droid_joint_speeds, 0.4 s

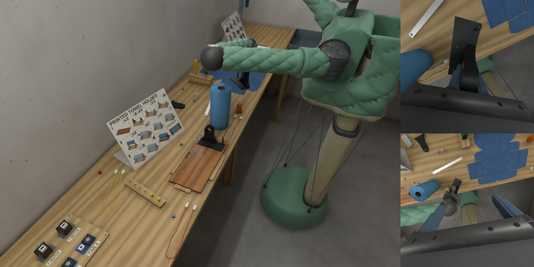R joints 119 43 -91 114 -63 98 -107, 629 -130 620, 0 0 -100, 0 -100 0, 110. L joints 96 29 -106 128 85 -77 -123, 539 -10 245, 0 0 -100, -65 -76 0, 24. Torso joints 851. Base. Camera 151 1489 1098, 32 -67 -67, -90 -43 -1

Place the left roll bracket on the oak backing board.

[0.00, 0.00, 0.00, 0.00, 0.00, 0.01, 0.00, 0.00, 0.20, 0.26, 0.09, 0.01, 0.27, -0.08, 0.44, 1.00, -0.005, 0.000, 0.000, 0.000]
